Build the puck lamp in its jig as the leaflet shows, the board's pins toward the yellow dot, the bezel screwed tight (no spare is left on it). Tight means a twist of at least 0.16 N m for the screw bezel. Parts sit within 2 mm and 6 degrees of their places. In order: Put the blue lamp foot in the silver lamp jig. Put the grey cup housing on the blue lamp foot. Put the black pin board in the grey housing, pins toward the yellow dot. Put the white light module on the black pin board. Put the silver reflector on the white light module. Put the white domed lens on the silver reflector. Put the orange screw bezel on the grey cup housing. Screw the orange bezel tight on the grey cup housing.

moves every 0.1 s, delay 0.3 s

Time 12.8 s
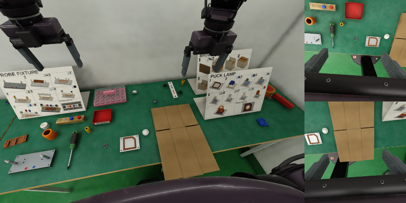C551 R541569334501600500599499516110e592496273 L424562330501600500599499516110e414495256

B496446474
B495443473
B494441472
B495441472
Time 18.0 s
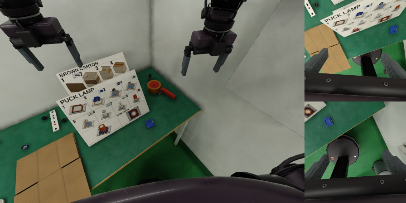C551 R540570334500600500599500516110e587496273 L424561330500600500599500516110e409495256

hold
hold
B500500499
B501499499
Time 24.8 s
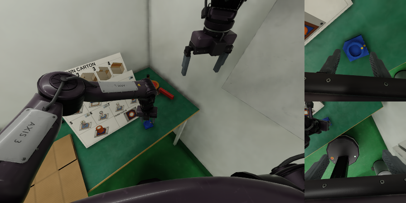C551 R540569334500600500599500516110e586496273 L491666339500600500600500490060e440559298

hold
L499503498
L499507497
L498511497
L498513498
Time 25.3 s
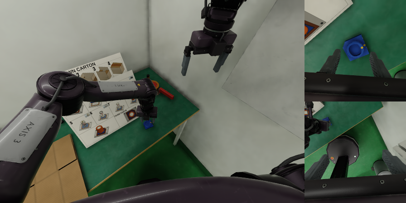C551 R540569334500600500599500516110e586496273 L491666339500600500600500490060e440560298

L499512498
L500508499
L499503499501501500500
hold
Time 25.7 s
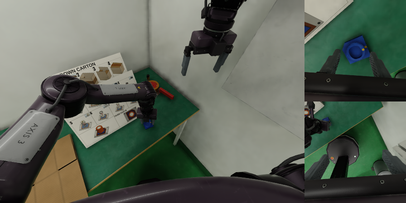C551 R540569334500600500599500516110e586496273 L490671338500600500600500490060e441563298

L499499499500500500500
hold
hold
L499499498500500500474
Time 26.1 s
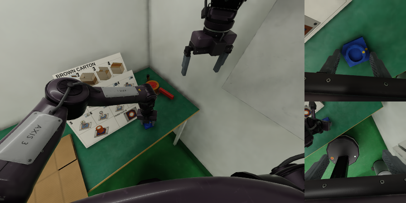C551 R540569334500600500599500516110e586496273 L490673338500600501599500489060e441564298

hold
L499499499
hold
hold
hold
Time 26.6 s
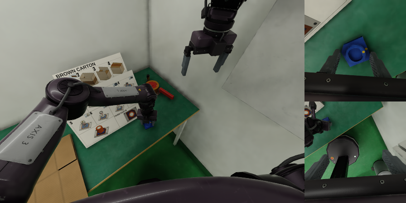C551 R540569334500600500599500516110e586496273 L491673338500600500599500490041e442564298

hold
L499494498
L499487498500501500490
L497475498500503500500
L495465496500506500500
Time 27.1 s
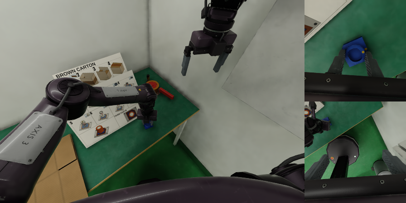C551 R540569334500600500599500516110e586496273 L491672338500600500599500490040e441563298

L490463492500512500500
L486467489500517500500
L488476490500515500500
L492486493500510500500
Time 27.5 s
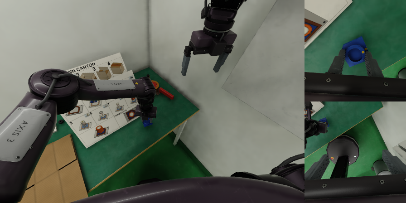C551 R540569334500600500599500516110e586496273 L488659337500600501598501479040e435554298

L496494497499505500500
L498498499499502500500
L499499499
hold
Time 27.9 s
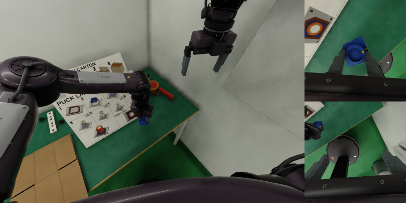C551 R540569334500600500599500516110e587496273 L485652334500600500593500463040e430549297

L499498499
L499495499
L499489499e500491499
L499480499
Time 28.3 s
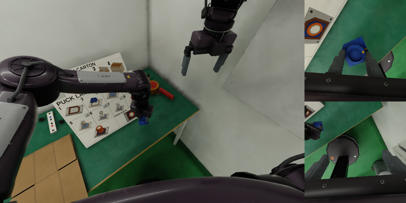C551 R540569334500600500599500516110e586496273 L485652334500600500593500463040e430548297

L500471498
L500462498
L499458498
L499461499
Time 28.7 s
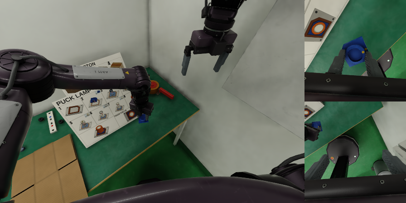C551 R540569334500600500599500516110e586496273 L485644334500600500593500463040e429543296

L499469498e501482496
L499483498
L499497499
hold
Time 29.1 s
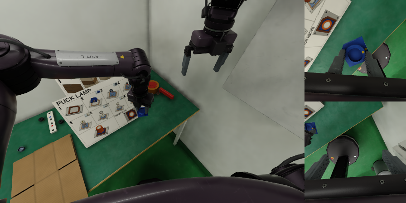C551 R540569334500600500599500516110e587496273 L485628334500600500593500463040e427534294

hold
hold
hold
hold
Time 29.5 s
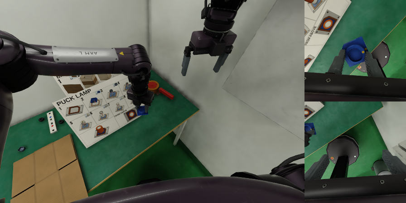C551 R540570334500600500599500516110e587496273 L485627334500600500593500463040e427534294

B500507504
B499520512
B497534520
B496544526
B496553531
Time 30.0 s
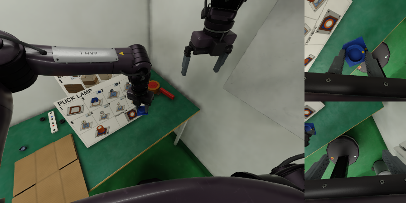C551 R539570334499600500599501516110e583496273 L484627334499600500593501463040e424534293

B495558534
B495558534
B495554532
B496548528
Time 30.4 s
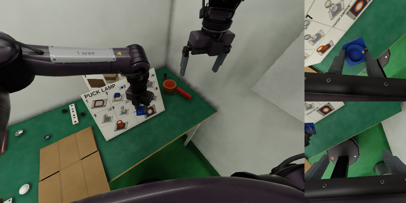C551 R540569334500600500599500516110e591496272 L485627334500600500593500463040e431534295

B497538523
B498526516
B499513508
hold
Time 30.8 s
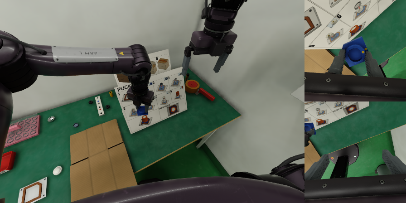C551 R541569334500600500599500516110e588496273 L486627334500600500593500463040e429534294

hold
hold
hold
hold
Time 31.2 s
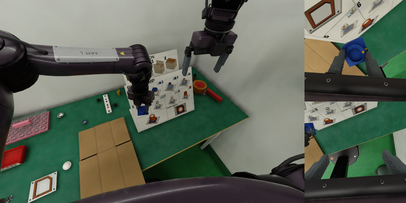C551 R540570334500600500599500516110e586496273 L485627334500600500593500463040e427534294

hold
hold
hold
hold
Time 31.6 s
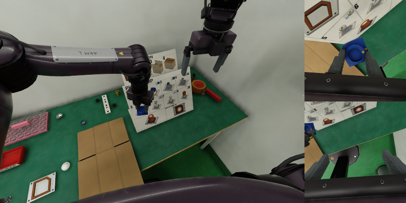C551 R540569334500600500599500516110e587496273 L485627334500600500593500463040e427534294

L496502495
L490506490500501500500
L481512482500502500500
L474517475500502500500
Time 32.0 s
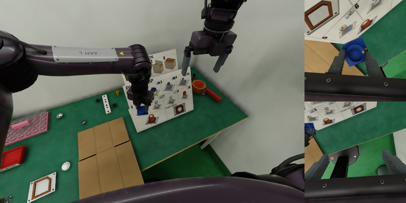C551 R540570334500600500599500516110e586496273 L484628334500600500593500463040e426534294

L469521469500503499500
L466523466500504499500e466507488
L463521465500505500500
L461517466500506500500
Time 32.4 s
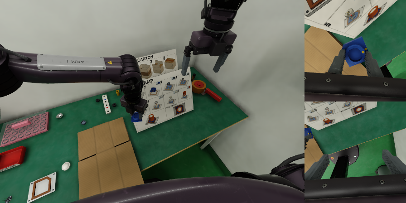C551 R540570334500600500599500516110e587496273 L474635324500600500591500459040e414537291

L458512467499509500500
L456506469499511500500
L454499472500513501500e464494467
L453493474500515501500e466491462
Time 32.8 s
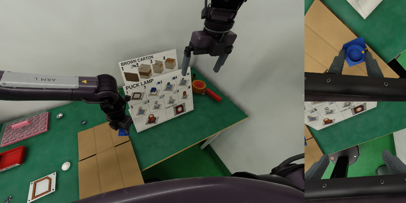C551 R540570334500600500599500516110e587496273 L457643310500600500587500450040e398539282

L454487477500517500500e465495455
L454484478500518500500e465505449
L453488478500519501500e468511446
L452494476499519501500
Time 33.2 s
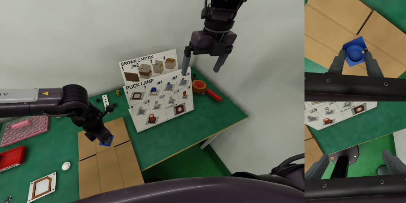C551 R540570334500600500599500516110e587496273 L435640298501600500571500430040e381537265

L453500475499518501500
L455505474500518500500
L456511473500518500500
L457515471500518501500
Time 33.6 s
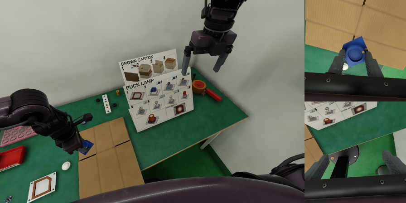C551 R540569334500600500599500516110e587496274 L414638288501600500549500413040e369543239

L458518471500517501500e502527449
L458520472500516501500e506517454
L458520471500516501500e508504461
L458520471500516501500e508495467
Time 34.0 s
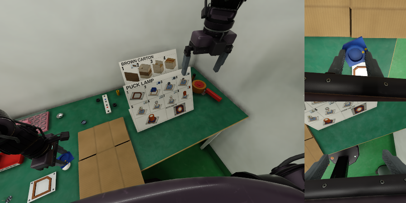C551 R540570335500600500599500516110e587496274 L398644278501600500527500404040e367558213

L459520472500516501500e508494472
L461522474500515501500e508499478
L470527478500512501500
L480530485500509501500
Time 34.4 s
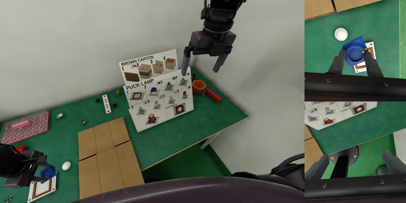C551 R540569335500600500599500516110e587496274 L379653265501600499503499400040e371557198

L490525492
L498516498
L501507499501501500500
hold
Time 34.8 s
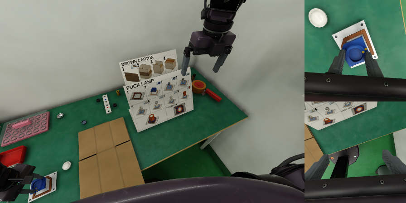C551 R540570335500600500599500516110e587496275 L369666259500600499490499401040e372558196

hold
hold
hold
hold
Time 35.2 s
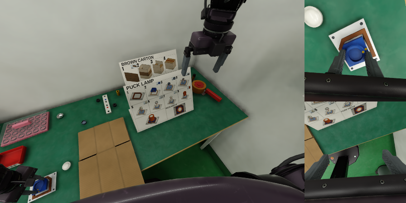C551 R540570335500600500599500516110e587496274 L369668258500600500489500401040e372557197

L502499500
L503499500
hold
hold
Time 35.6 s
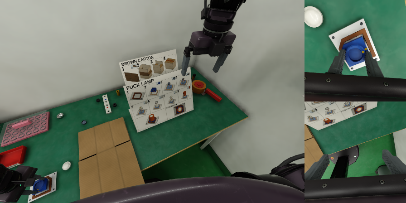C551 R540570335500600500599500516110e587496274 L369668259500600500489500401040e372557197

hold
L501503498500499500500
L501507497
L501506498
L501504499
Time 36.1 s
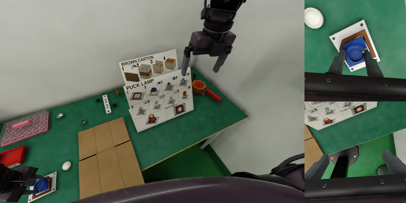C551 R540570335500600500599500516110e587496274 L370668259500600500489500401040e372557197

L501502499
L501502499
L501504499
L501505499
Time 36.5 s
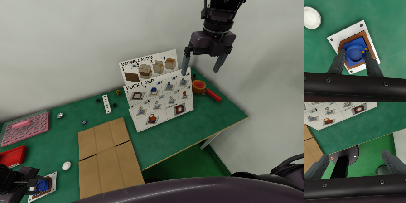C551 R540570335500600500599500516110e587496274 L369671258500600500490500401040e371557198

hold
hold
hold
L501501499
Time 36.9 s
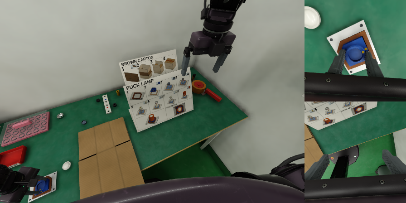C551 R540570335500600500599500516110e587496275 L369671259500600501490501401040e371557199

L501500499
L501499499
L500499499500501500500
L500500499
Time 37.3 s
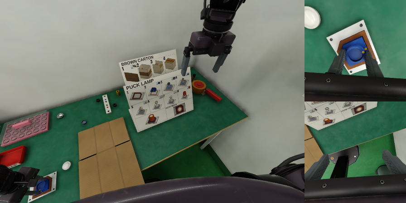C551 R540570335500600500599500516110e587496275 L369671258500600500490500401040e371557198

L500501499
L501501499
L501502499
L501502499
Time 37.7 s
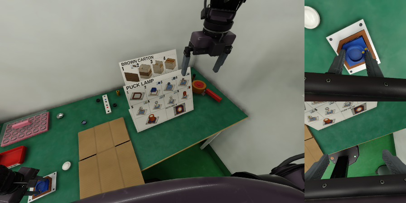C551 R540570335500600500599500516110e587496274 L369671258500600500489500401040e371557198

L501502499
hold
L501501499
hold
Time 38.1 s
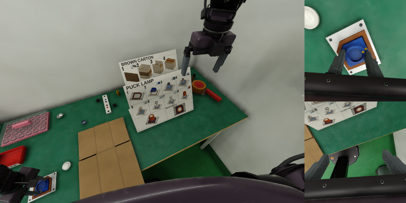C551 R540570335500600500599500516110e587496274 L369672258500600500489500401040e371557199

hold
L501501499500500500514
L501501499500500500513
hold
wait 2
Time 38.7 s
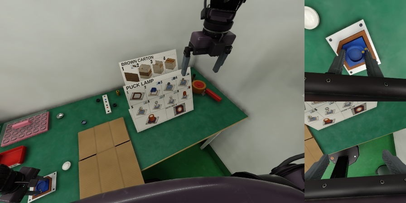C551 R540570335500600500599500516110e587496274 L369672258500600499489499401040e371557199

hold
hold
L501498499
hold
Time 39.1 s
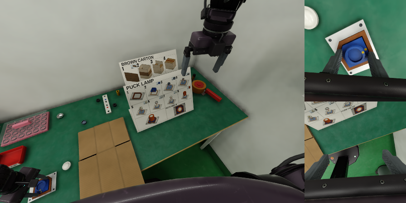C551 R540570335500600500599500516110e587496274 L369672258500600499489499401053e371557199

hold
hold
hold
hold
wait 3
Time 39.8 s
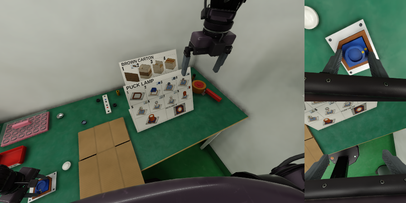C551 R540570335500600500599500516110e587496274 L369672258500600500489500401053e371557199

L501499498
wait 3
L501494499
L501487500
L502477505
L504471511500501500500e501502495
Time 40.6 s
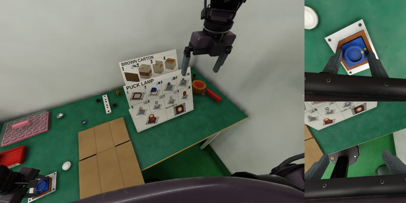C551 R540570335500600500599500516110e587496274 L369672258500600499489499401053e371557198

L507478526500502500500e494503516
L509489542500502500500e487502539
L510496549500503500500
L511499550500503500500
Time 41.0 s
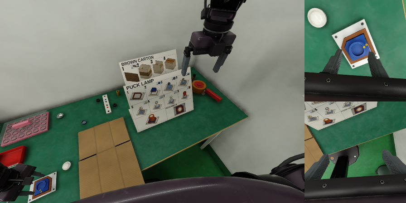C551 R540570335500600500599500516110e587496275 L371661264500600500487500401053e371557199

L511499549500503500500
L512499548500503500500
L512499547500503501500e502497554
L511499548501503501500e505496554
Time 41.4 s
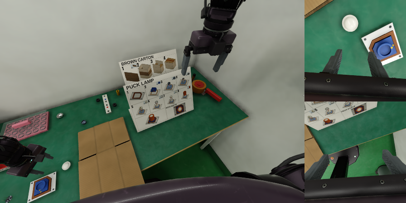C551 R540569335500600500599500516110e587496274 L374660283500600500484500401053e367557220

L510498549501503500500
L511498549500503500500
L512499549500503500500
L511499548500503500500
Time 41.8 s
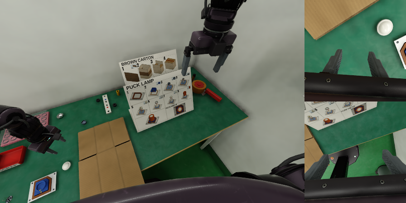C551 R540570334500600500599500516110e587496274 L379660304500600500479500402053e369556243

L511498548501503500500
L511500546501503501500
L509506539501502501500
L507512531501502500500
